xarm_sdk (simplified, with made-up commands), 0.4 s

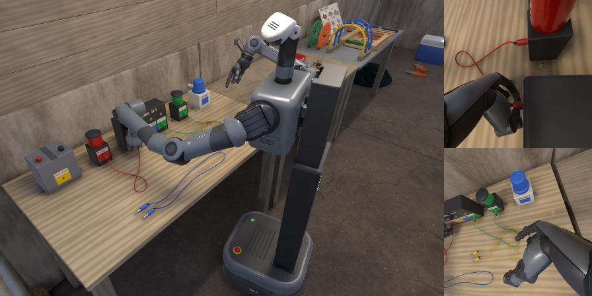R 372 -264 241, -11 85 -52, 57 -37 -73, 49, tips 17 2 124, 28 91 125, 6 44 75, -13 40 67. L 684 170 36, 31 -49 -82, 24 -79 56, 1, tips 14 -33 106, 25 -56 108, 6 -45 64, -14 -43 56. Base. Camera -194 1008 898, 35 -71 -61, -90 -44 0
right.set_servo_cartesian([372.4, -264.4, 241.4, -125.4, -26.6, 24.8])
right.set_gripper_position(432)
right.move_thumb(16.8, 2.1, 123.6)
right.move_index(27.6, 90.7, 125.4)
right.move_middle(5.6, 44.1, 74.8)
right.move_ring(-13.1, 40.1, 66.8)
left.set_servo_cartesian([683.6, 170.1, 36.4, 145.3, -7.3, 22.0])
left.set_gripper_position(10)
left.move_thumb(13.7, -32.9, 106.3)
left.move_index(24.8, -55.9, 108.2)
left.move_middle(5.6, -45.1, 64.0)
left.move_ring(-13.6, -42.8, 56.3)
base.move(0.0, 0.0, 0.0)

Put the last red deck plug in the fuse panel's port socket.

right.set_servo_cartesian([374.0, -264.8, 240.9, -125.3, -26.5, 24.8])
right.set_gripper_position(428)
right.move_thumb(16.9, 2.0, 123.5)
right.move_index(27.2, 90.7, 125.4)
right.move_middle(5.6, 44.1, 74.7)
right.move_ring(-13.1, 40.1, 66.9)
left.set_servo_cartesian([701.9, 162.6, 37.4, 146.2, -6.6, 24.0])
left.set_gripper_position(0)
left.move_thumb(19.5, -48.2, 99.3)
left.move_index(23.8, -40.5, 98.5)
left.move_middle(5.6, -45.1, 63.8)
left.move_ring(-13.4, -42.4, 56.5)
base.move(-0.1, 0.0, 0.0)
